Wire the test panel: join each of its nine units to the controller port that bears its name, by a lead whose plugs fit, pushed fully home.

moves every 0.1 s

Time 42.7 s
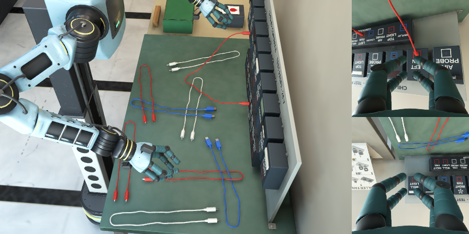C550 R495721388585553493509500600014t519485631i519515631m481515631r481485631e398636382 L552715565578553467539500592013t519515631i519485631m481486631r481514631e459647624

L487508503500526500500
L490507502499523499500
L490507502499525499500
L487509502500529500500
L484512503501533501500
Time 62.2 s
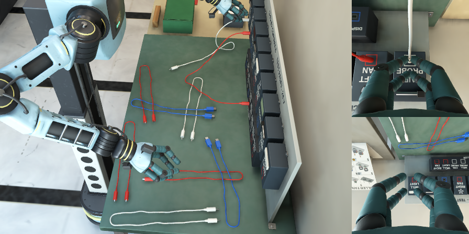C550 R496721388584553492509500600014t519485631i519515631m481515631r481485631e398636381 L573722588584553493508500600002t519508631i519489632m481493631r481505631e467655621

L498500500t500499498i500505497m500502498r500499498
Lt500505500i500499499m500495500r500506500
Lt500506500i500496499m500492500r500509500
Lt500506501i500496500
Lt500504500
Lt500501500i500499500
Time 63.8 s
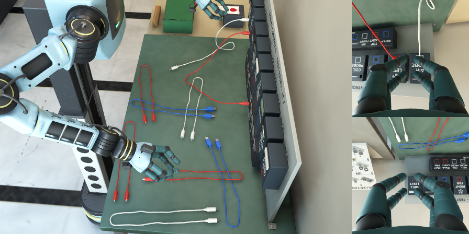C550 R495721388585553493509500600014t519485631i519515631m481515631r481485631e398636381 L548719584579556476530500596012t519514631i519486631m481485631r481514631e452642625

L462527482504533509500
L468525485505534510500
L473521487506533511500
L476517487507533510500
L478516488509533509500
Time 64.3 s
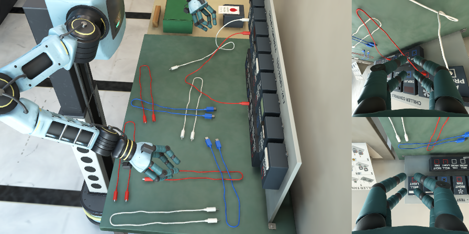C550 R495721388585553492509500600014t519485631i519515631m481515631r481485631e398636381 L535728576551568448571499570012t519514631i519486631m481485631r481515631e450643625

L479515489509533507500
L479514490508533506500
L479513489506533504500
L480512490504534502500
L481511491501534501500
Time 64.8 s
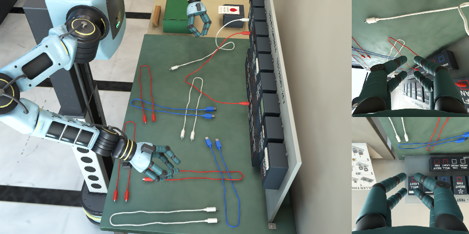C550 R495721388585553492509500600014t519485631i519515631m481515631r481485631e398636381 L525735572517577438597499526012t519514631i519486631m481485631r481515631e456647624

L482510492498534500500
L483509493496534500500
L484508494493533500500e526514492
L485507496492533501500
L486507496491533502500
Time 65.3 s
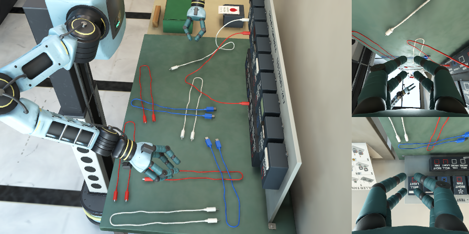C550 R495721388585553492509500600014t519485631i519515631m481515631r481485631e398635381 L517739569483571432597500476012t519514631i519486631m481485631r481515631e466653622

L486507496492533503500
L486507495492533504500
L487508495493533504500
L487509495493533505500
L487511495494532506500
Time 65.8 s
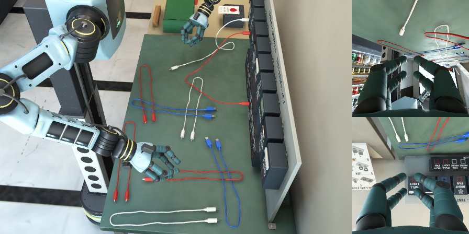C550 R496721388584553492509500600014t519485631i519515631m481515631r481485631e398635381 L511742567446561442573499432012t519514631i519486631m481485631r481515631e480661613

L488514494495531506500
L486520493496527506500
L484526492497520504500
L482527491498512503500
L482522492
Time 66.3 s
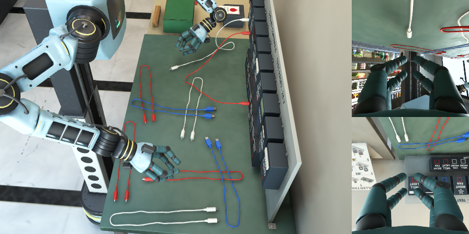C550 R496721388584553492509500600014t519485631i519515631m481515631r481485631e398635381 L505752564426553459548500412012t519514631i519486631m481485631r481515631e490671601

L485514494500502500500
L491507496
hold
hold
L499500500
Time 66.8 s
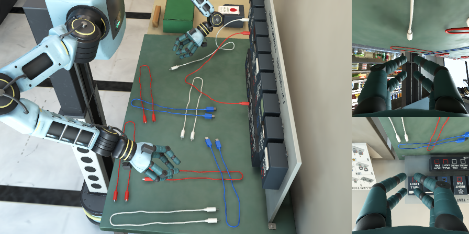C550 R496721388584553492509500600014t519485631i519515631m481515631r481485631e398635381 L502754563425553460547500412012t519514631i519486631m481485631r481515631e489673601

hold
hold
hold
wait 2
L498509500
L497518500
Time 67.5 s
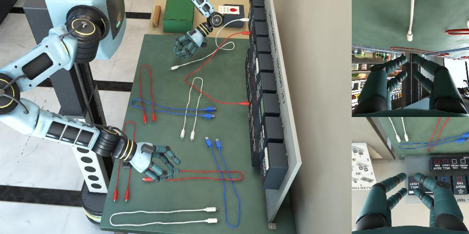C550 R496721388585553492509500600014t519485631i519515631m481515631r481485631e398635381 L501756563425553460547500412012t519514631i519486631m481485631r481515631e489673600

L496526500
L496529499
L496528499501500500500
L496525499
L497519500
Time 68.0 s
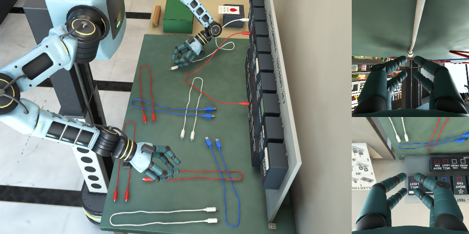C550 R496721388584553492509500600014t519485631i519515631m481515631r481485631e398635381 L500768563425553460547500412012t519514631i519486631m481485631r481515631e490681592

L497514500
L498509500
hold
hold
hold
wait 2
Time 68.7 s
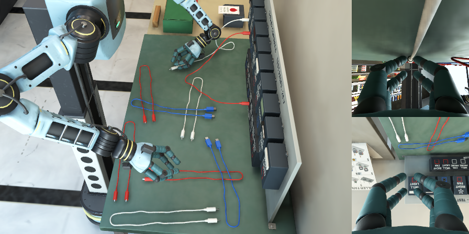C550 R496721388585553493509500600014t519485631i519515631m481515631r481485631e398635381 L500771563425553460547500412012t518514631i519486631m481485631r481515631e491684589

hold
L500501501t500495500i500504500m500504500r500496500
L501502502
Lt500495500i500505500r500496500
L501501501t500495500i500505500m500504500r500495500
Lt500495500i500506500m500504500
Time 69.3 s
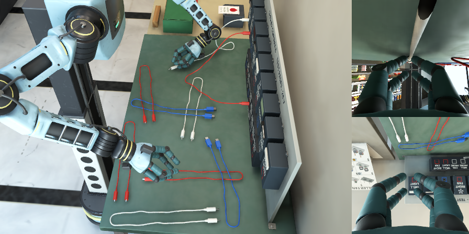C550 R495721387585553493509499600014t519485631i519515631m481515631r481485631e398635381 L500770563425553460547501412005t518508631i519487632m481490631r481510631e491684588

Lt500500499i500502499m500504500r500496500
Lt500501499i500502499m500504500r500495500
Lm500504500
Lt500495499i500509497m500503498r500496498
Lt500492498i500513495m500508496r500492496
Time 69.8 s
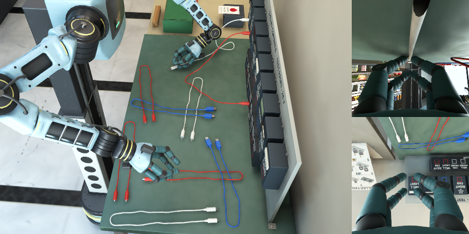C550 R495721387585553493509500600014t519485631i519515631m481515631r481485631e398636381 L500770563425553460547501412004t518507631i519487632m481493631r481506631e491684588

hold
Lr500493496
L500500501500500500500
hold
hold
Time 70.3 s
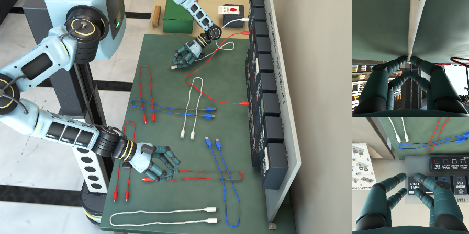C550 R496721388585553493509500600014t519485631i519515631m481515631r481485631e398636381 L500771563425553460547501412002t518506631i519488631m481493630r481506630e491684588

hold
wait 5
Li500511496m500506497r500495497
Lt500500499i500506498m500501499r500500499
Lt500506500i500500499m500494500r500506500
Lt500508500i500497500m500492501r500508501
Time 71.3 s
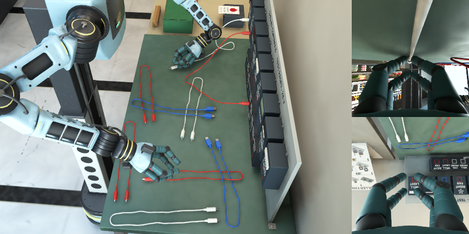C550 R496721388585553493509500600014t519485631i519515631m481515631r481485631e398635381 L500771563425553460547501412005t518510631i519488631m481491630r481508630e491684588

Lt500508500
Li500496500r500505501
Lt500502500
Li500497500
L498500500t500499500m500499500
L497500499
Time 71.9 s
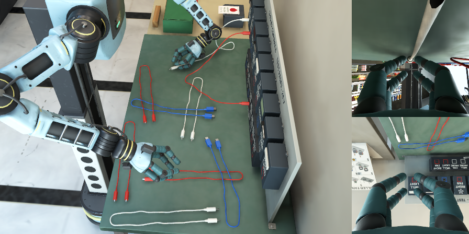C550 R496721388585553493509500600014t519485631i519515631m481515631r481485631e398635382 L500771563425553460547501412015t518515631i519484631m481486631r481514631e491684588

L497501499
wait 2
Li500500501
Lt501500501
hold
L498501500
Li500501500
Lt500494500i500506500m500505500r500495500
hold
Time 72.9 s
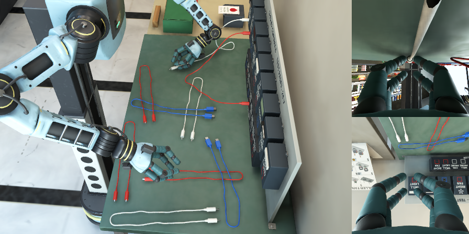C550 R496721388584553493509500600014t519485631i519515631m481515631r481485631e398635381 L500771563425553460547501412010t518512632i519486632m481487631r481513631e491684588

Lt500494500i500506500r500495500
Lt500494499i500507499m500505500r500495500
Lt500499499i500502499m500505500r500495500
Lm500505500r500495500
L499501500499500499500t500497499i500504498m500501499r500498499
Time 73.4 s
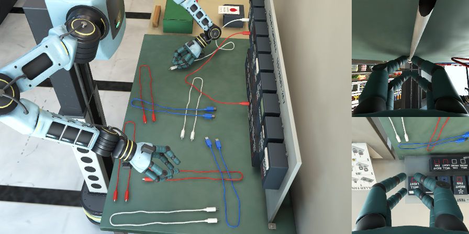C550 R496721388585553493509500600014t519485631i519515631m481515631r481485631e398635381 L500771563425553461547501412005t518509631i519487631m481493631r481507632e491684588

L499501500t500494498i500509497m500505497r500494497
Lt500492498i500512496m500508496r500492496
hold
L499502500
Li500512496
